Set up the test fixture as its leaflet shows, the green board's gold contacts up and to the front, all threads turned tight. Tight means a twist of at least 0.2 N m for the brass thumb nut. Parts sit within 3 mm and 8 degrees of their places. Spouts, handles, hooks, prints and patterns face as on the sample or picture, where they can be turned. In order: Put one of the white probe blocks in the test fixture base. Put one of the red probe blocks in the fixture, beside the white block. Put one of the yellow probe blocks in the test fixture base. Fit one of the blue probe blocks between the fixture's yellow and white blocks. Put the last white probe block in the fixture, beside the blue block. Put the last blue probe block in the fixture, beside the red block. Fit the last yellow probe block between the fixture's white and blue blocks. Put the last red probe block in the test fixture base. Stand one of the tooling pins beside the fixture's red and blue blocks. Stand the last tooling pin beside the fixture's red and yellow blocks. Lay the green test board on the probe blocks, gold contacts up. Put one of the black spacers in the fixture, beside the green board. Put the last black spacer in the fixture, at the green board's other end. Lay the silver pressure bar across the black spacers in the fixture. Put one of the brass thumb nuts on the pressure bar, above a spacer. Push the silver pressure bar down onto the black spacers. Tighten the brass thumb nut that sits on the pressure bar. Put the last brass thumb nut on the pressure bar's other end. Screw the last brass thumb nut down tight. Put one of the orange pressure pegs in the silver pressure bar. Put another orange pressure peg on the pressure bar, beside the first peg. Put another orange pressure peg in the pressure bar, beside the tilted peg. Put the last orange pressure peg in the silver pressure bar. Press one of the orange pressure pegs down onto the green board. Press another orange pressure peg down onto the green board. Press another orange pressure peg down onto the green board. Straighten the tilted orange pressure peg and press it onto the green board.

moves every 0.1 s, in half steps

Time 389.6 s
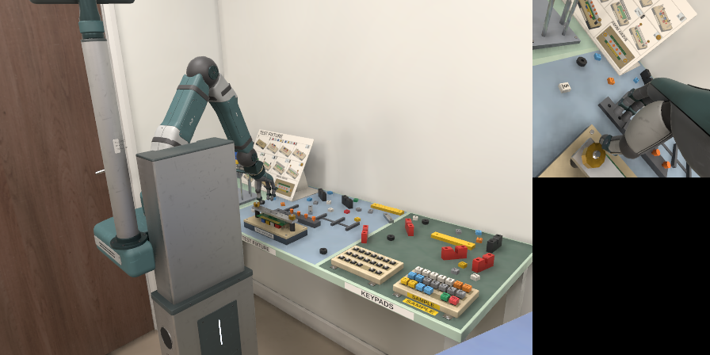C517 R492642630500600500560500580037t521524624i524576625m506576625e451513569

R483502460500502500500t491496500
R483502475t494492500
Rt498489501
Rt500491501
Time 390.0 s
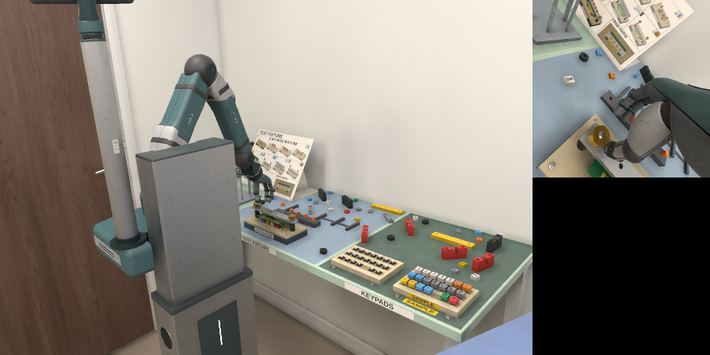C517 R489642625500600500561500580043t511518624i524576625m506576625e450511567

hold
R497500498t503499500
R483502501500496500500t503502500
R468502505500492500500
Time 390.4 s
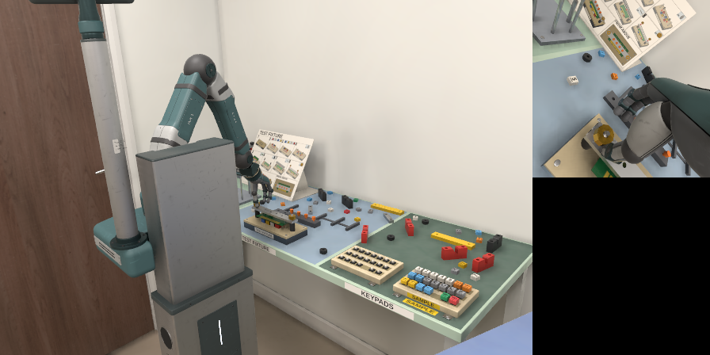C517 R487642624500600500559500581045t512516624i524576625m506576625e450511567

R468500515500492500500t502502500
R476500525500492500500t504502500
R491500532t505503500
R501500534502496501500t504505500
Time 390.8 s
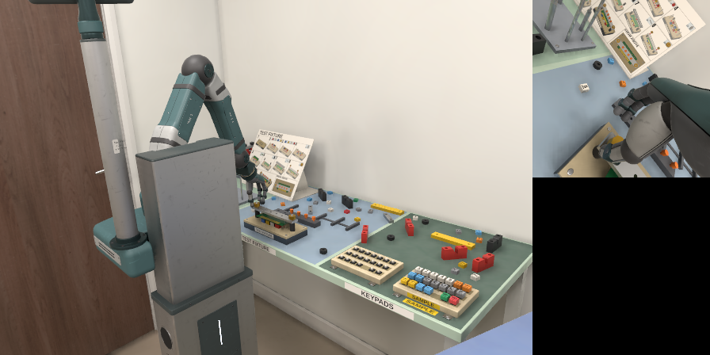C517 R483642628500600499555501583048t515513625i524576625m506576625e448511569

R513498530501500498500t503506500
R523498523t500507500
R531500508500504500500
R533500498500506500500t497503500
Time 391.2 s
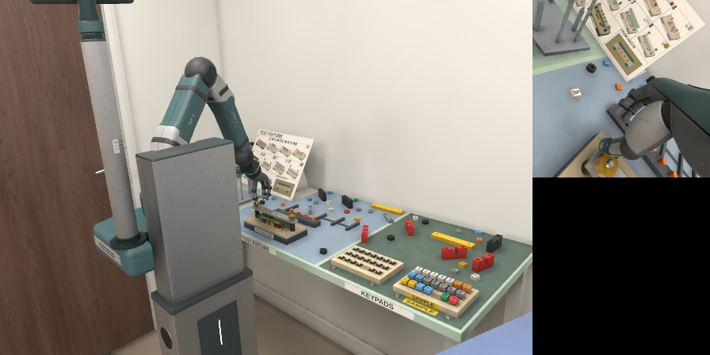C517 R488642633500600500556500583040t519521625i524576625m506576625e449513570

R526500486500508500500t496500499
R518500476500508500500t495498499
R508500469500506500500t496496500
R498500467t497494500
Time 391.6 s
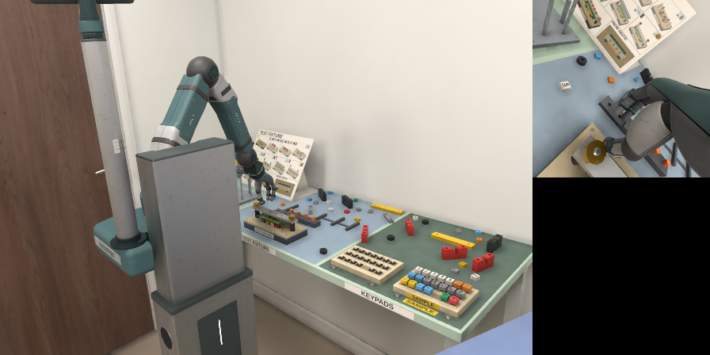C517 R491642628500600500560500580037t515524623i524576625m506576625e451513569

R486502471t498492501
R474502478500498500500t499491501
R469500489500496500500t501491501
R468500498500494500500t504494501
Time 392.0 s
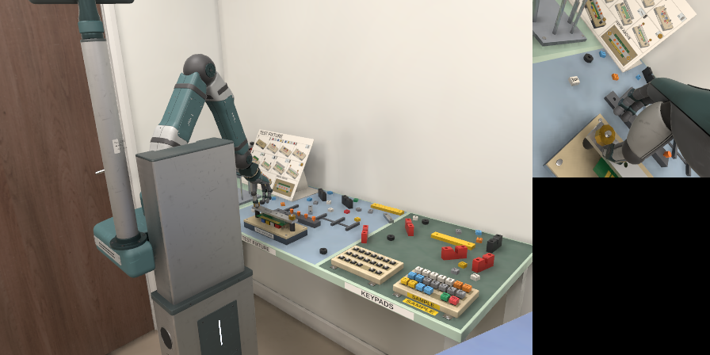C517 R486642624500600500559500581046t512515624i524576625m506576625e449511567

R476500496
R485500490t503501500
R491500492t501503500
Rt500504500
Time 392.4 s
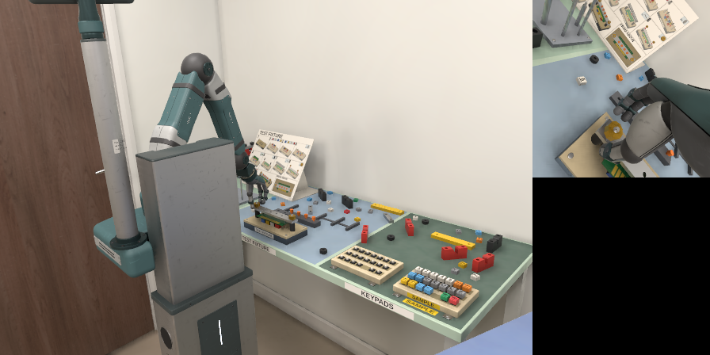C517 R484642623500600500558500582047t515515624i524576625m506576625e448510566

R500500500
hold
hold
hold
R497500501498494496500t500504500i499498500m500498500
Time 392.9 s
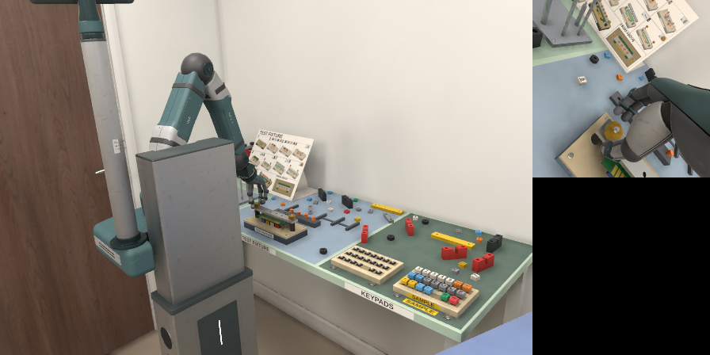C517 R483642623500600500558500582044t515517625i524576625m506576625e448510566

R497500501497486491500t501515497i499492499m500493498
R494500501494476484500t501505499i499497499m500497499
R493500500492470480500t501515496i499491498m500492498
R493498500490466479500t500496501i500501500m500501501
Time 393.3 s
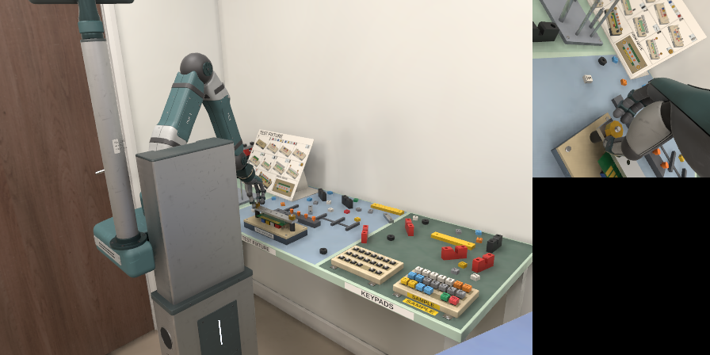C517 R483642623511599496544499590029t516526623i523570624m506571624e447510566

R492498502490466479500t499494501i501502501
R493500503492472483500t499491502
R496502499493482488500t500496501
R498500499497490493500t501500500
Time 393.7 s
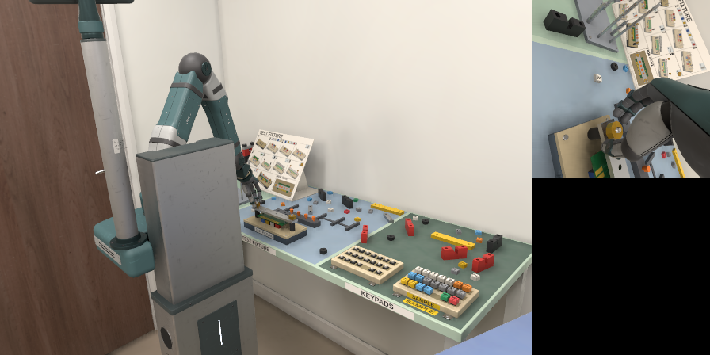C517 R482642623523597494526500596037t515520625i524572625m506572625e446510567

Rt500502500
hold
hold
Rt500506500i500495500m500496500
hold
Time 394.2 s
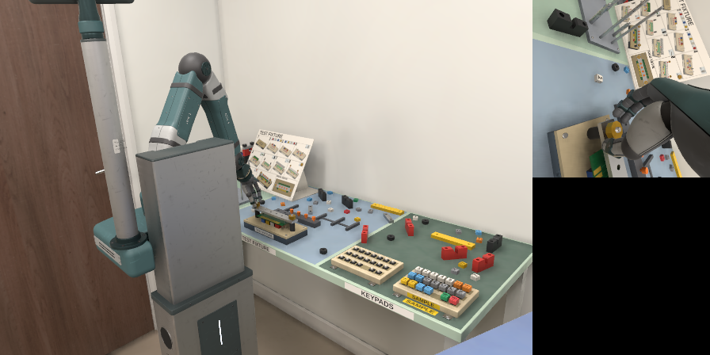C517 R482642623526596494524500597033t515523625i524571625m506572625e446510567

Rt500506500i500495500m500496500
Rt500505500i500495500m500496500
Rt500501500i500495500m500496500
Ri500495500m500496500
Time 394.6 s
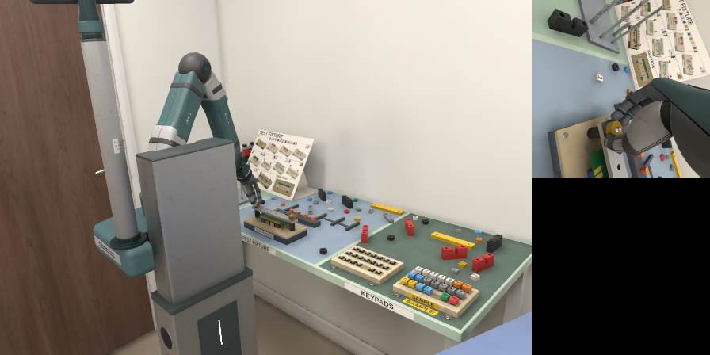C517 R482642623526596494524500597022t515527625i524564625m506566625e446510567

Ri500495500m500495500
Ri500495500
Ri500499500m500495500
R498500499t501517495i498493497m500494497
Rt503532488i497486494m499488494
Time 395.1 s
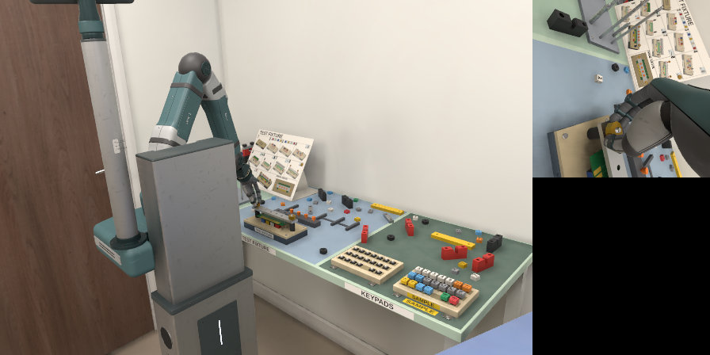C517 R482642623526597494524500597018t515528625i524560625m507562626e446510567

Rt504537484i497483493m499485492
Rm499484492
Ri497483493
Rm499483492
hold
Rt505536484
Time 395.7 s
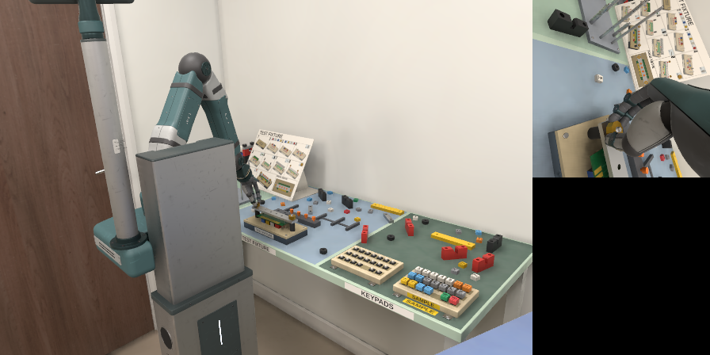C517 R482642623525597494524500597015t515530624i526557625m508562625e446510567

Rt505538482i495484493m497482491
R502500501501508506500t505539481m497481490
R504500501504520515500i495483493
R506498502507530522500t506540480i495482492
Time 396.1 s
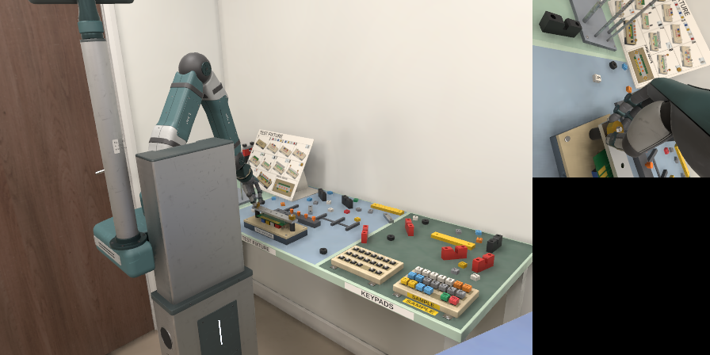C517 R482642623518598494533500594014t514531624i525558625m504561625e446510567

R506498502509534523500
R506498502510534521500
R506498499511532519500
R506498499512534518500
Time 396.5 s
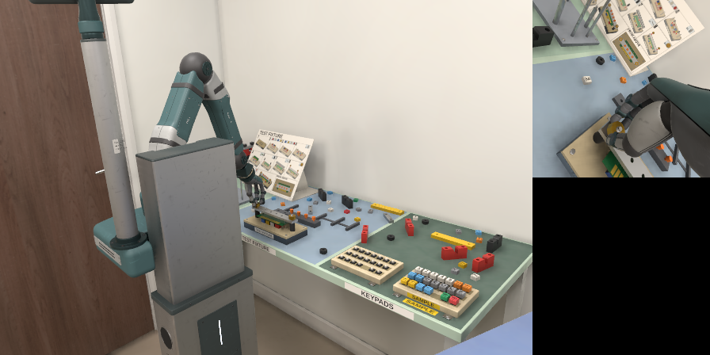C517 R482642623502600499555500584014t513531624i522559625m504561624e447510566

R506498499514534519500
R506498499515534517500
R504498498515534517500
R504498498518532517500
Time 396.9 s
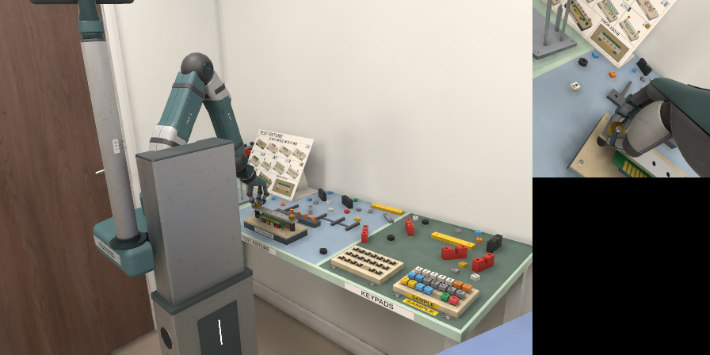C517 R482642623491599509571500570014t513531624i522559625m504561624e448510566

R504498498519532515500i498480491
R502498497521532516500
R502500497522532514500
R502500497517524511500
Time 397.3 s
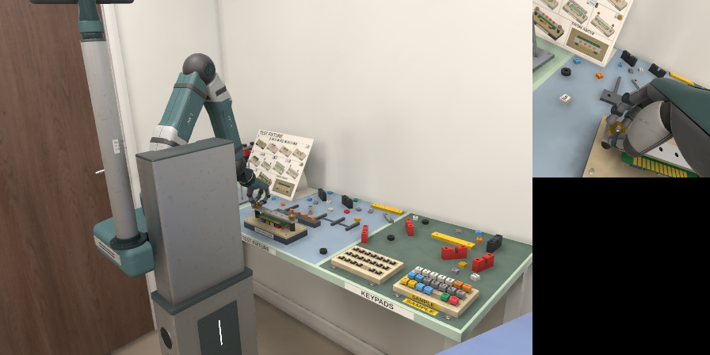C517 R483642623484595526586500551011t511531624i528553624m504561624e449510566

R503500499508512506500t511539481i492487494m501481491
Rt512539480i494492496m501480489
hold
Rt514538481m501477488
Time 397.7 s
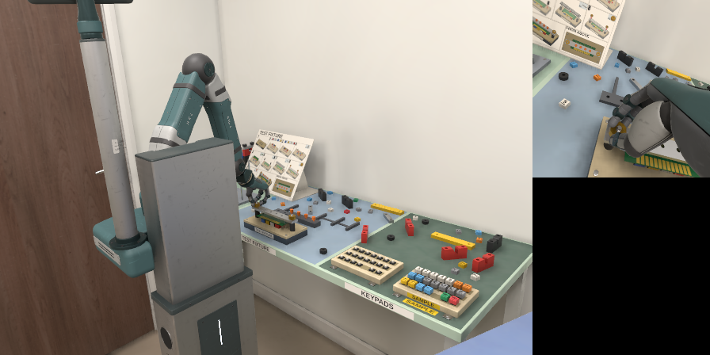C517 R482641623484593532588500547010t509532623i524551623m504564625e449510566

Rt507521493i498495498m501487495
Rt500499500i500499500m499499500
Rt500498500i500502500m499501500
Rt500497499i501505500m499504500
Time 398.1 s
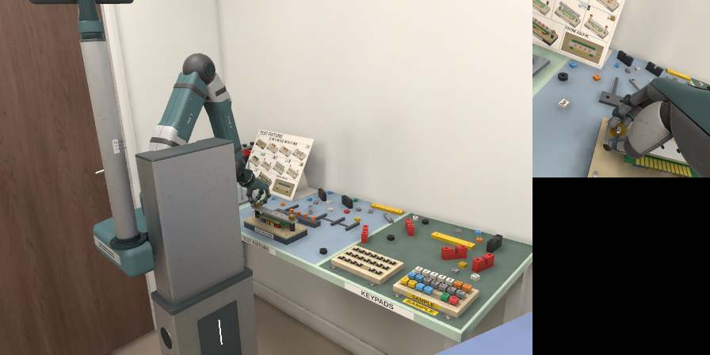C517 R483641623484593532588500547014t508528624i524550622m504565625e449510566

Rt503492500i503516502m500511500
R502502497500500500500t506491500i502521503m501511500
R501502498t506493501i499525503m502504500
Rt504498501i498511501m502499500
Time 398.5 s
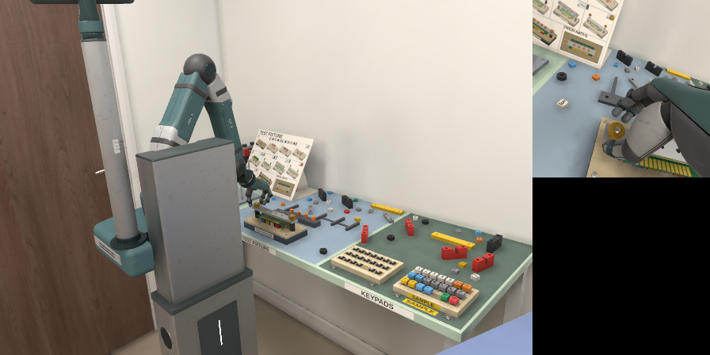C517 R483641623484593532589500546039t514520624i525574625m505574625e449511566

R499500502492488494500i498502501
R499500502477468485500
R498500503468454479500t500501500
R496498507469448475500i500499500
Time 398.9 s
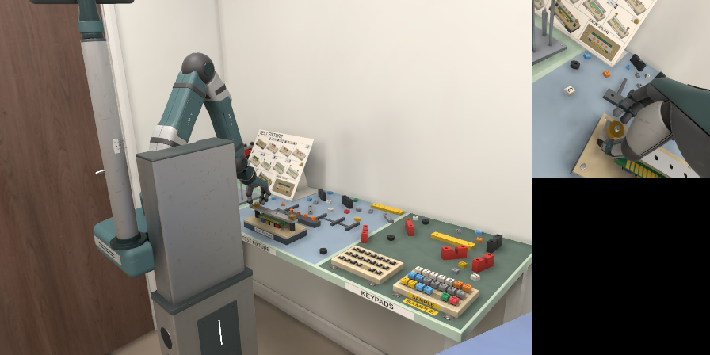C517 R483642622490599512575500567037t515521624i524573626m506573625e448510565

R494500506473446472500
R494500506476446472500
R492500504479446470500
R491500503482446466500
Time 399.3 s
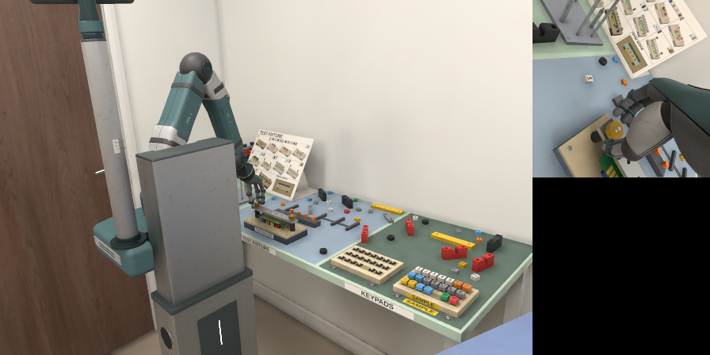C517 R482642623511599495542500591037t515521624i524573626m506573625e447510566

R490502501487446462500
R491504499489446459500
R492504497492458468500
R496500499497480483500
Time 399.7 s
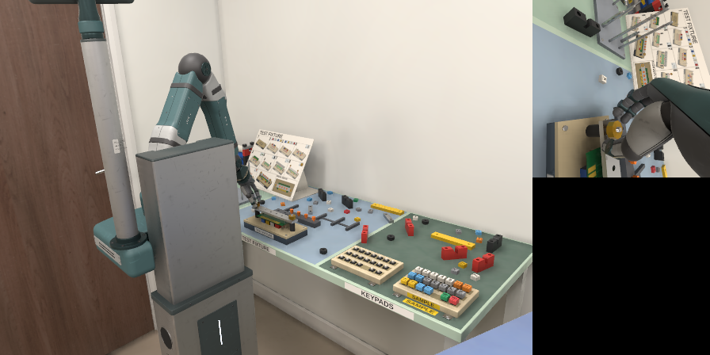C517 R482642623537593496510500599037t515521624i524573626m506573625e446510567

hold
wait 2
Rt500505500i500494500m500495500
hold
Rt500505500i500494500m500495500
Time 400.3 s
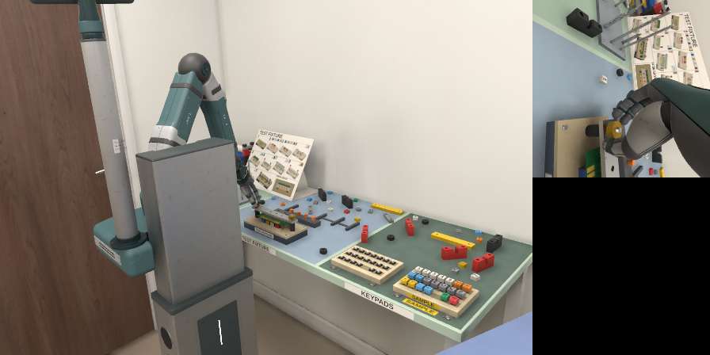C517 R482642623538593497510500600032t515523624i524570626m506570625e445510567

Rt500504500i500494500m500495500
Rt500504500i500494500m500495500
Rt500504500i500494500m500495500
Rt500499500i500494500m500495500
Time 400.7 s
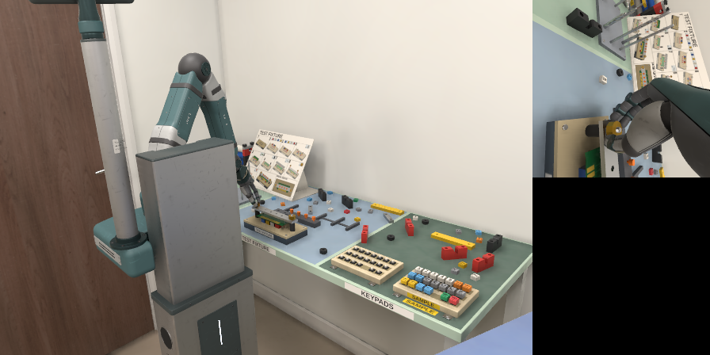C517 R482642623537593497510500600020t515528625i524562626m506564626e445510567

R500500500499502502500t501508498i499495498m500496498
R502500501502512511500t502524492i497489496m500490495
R504500501503524521500t504538483i496483492m499484491
R504498501505530525500t506540481i496482492m499482491
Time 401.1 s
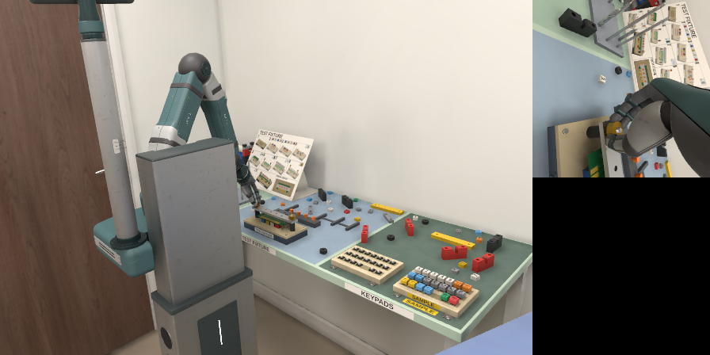C517 R482642623530595494518500598016t513529624i524560625m506562625e446510567

R506498502508532524500t507540481i497480492m499481491
R507498500509534523500i497481492
R507498500509534523500t510540480
R507498500510534521500i495485493
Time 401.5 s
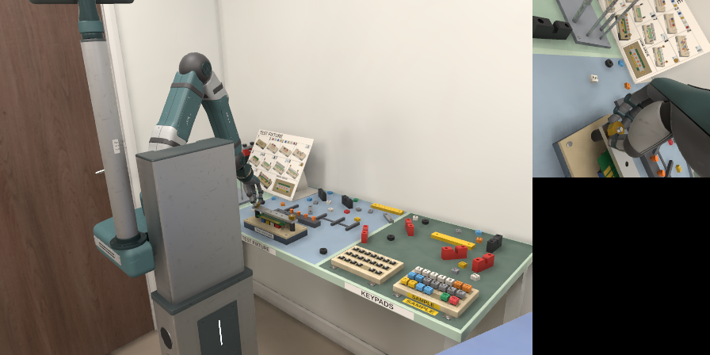C517 R482642623511599495541500591014t510530624i524557624m505562624e446510566

R507498500511534519500
R507498500511534519500
R507498500514534519500
R507498497515534517500t513540480i497483492m501481491
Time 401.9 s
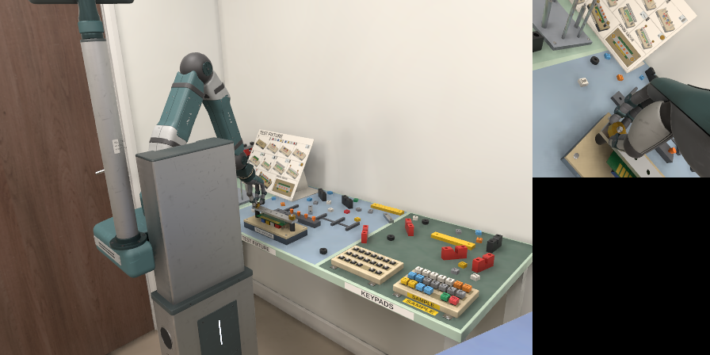C517 R482642623496600503562500578014t509531623i524557625m504562624e447510566

R507498497516534516500
R507498497518534517500
R504498498519532515500t515539480m498479490
R504498501512520511500
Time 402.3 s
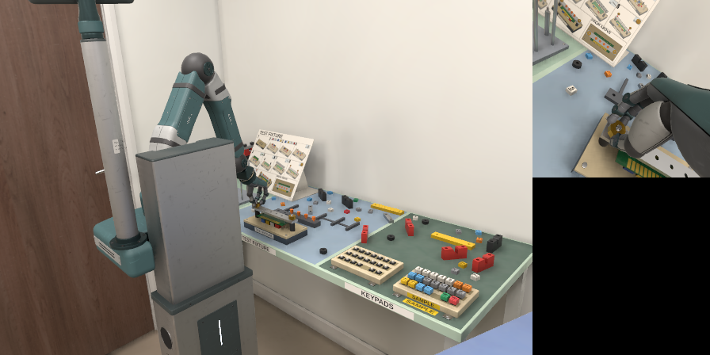C517 R482642623488598515577500564012t508532623i527555624m508563625e448510566

R503498502t518539480m498478489
hold
hold
Rt510521493i495492497m502489496
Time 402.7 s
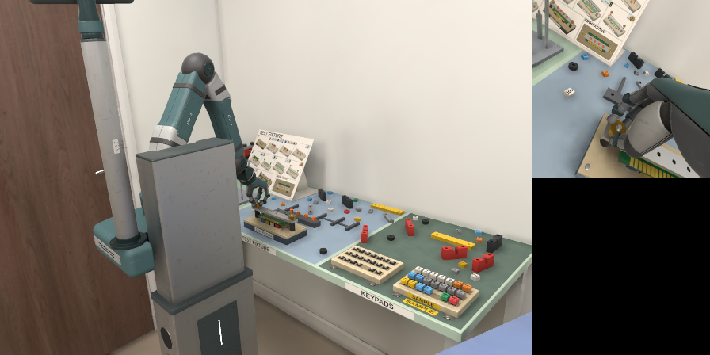C517 R482642622486597519581500559012t509532623i527555624m502563625e448510566

Rt499500500i500499500m501500500
Rt499498500i501502500m501502500
Rt500497499i502503499m500504500
Rt503492500i503514500m500511500
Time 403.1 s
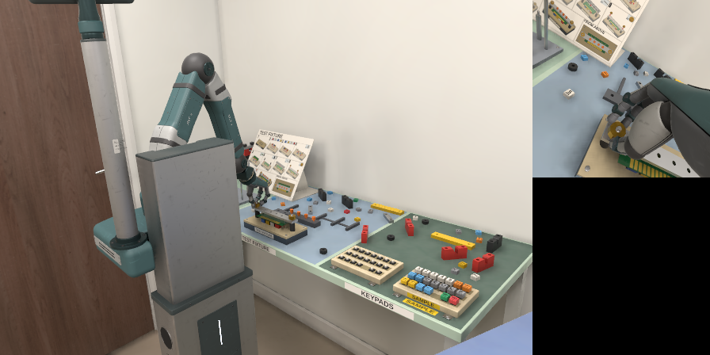C517 R482642623486597519581500559018t507528623i528557624m504565625e448510566

Rt507491500i499516500m501510500
R500500500500500500500t508493501i498511501m502504500
Rt505498501i496505501
Ri497501501m502499500
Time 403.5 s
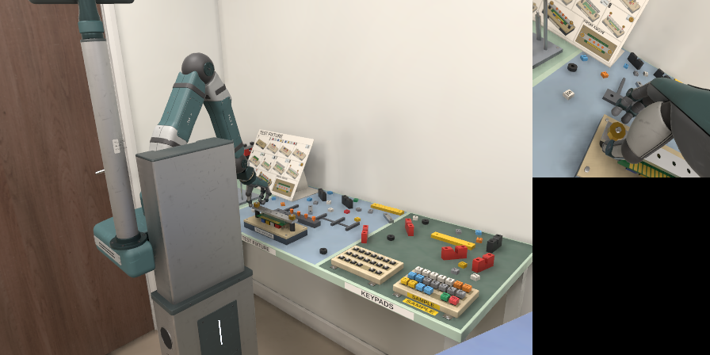C517 R483641623486597519581500559038t515520624i527572625m505573625e448510566

hold
Rt500501500
Ri499500500
R500500500495492497500
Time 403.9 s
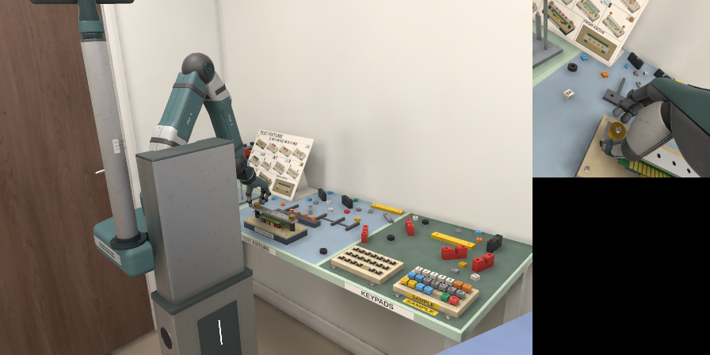C517 R483642623486597519580500559037t515521624i524572626m506573625e448510566

R500500500488478489500
R499500502482468483500
R498500503482462481500
R495500504482462481500
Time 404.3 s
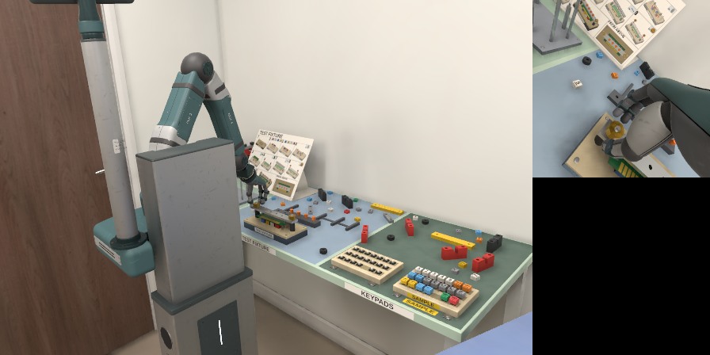C517 R483642623494600506567500574037t515521624i524572626m506573625e448510566

R495500504484462480500
R493500503486462478500
R493500503487462477500
R494500501489462476500
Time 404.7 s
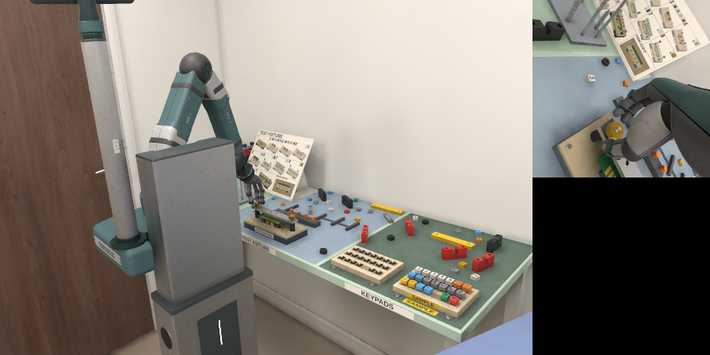C517 R482642623510599495543500590037t515521624i524572626m506573625e446510566

R494502501491462474500
R494502501492470480500
R496502499497486491500
hold
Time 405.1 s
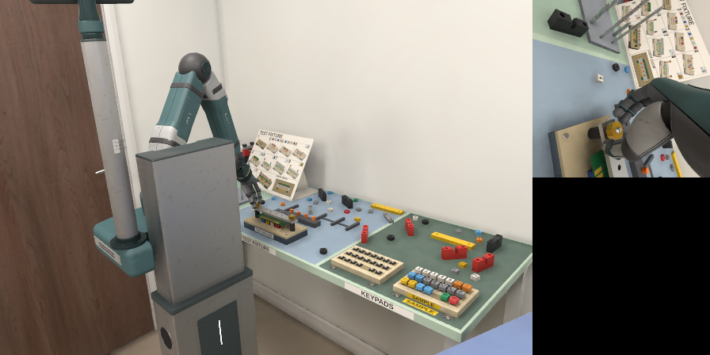C517 R482642623525597494524500597037t515521624i524572626m506573625e446510567

hold
hold
Rt500504500i500495500m500496500
hold
Rt500504500i500494500m500496500
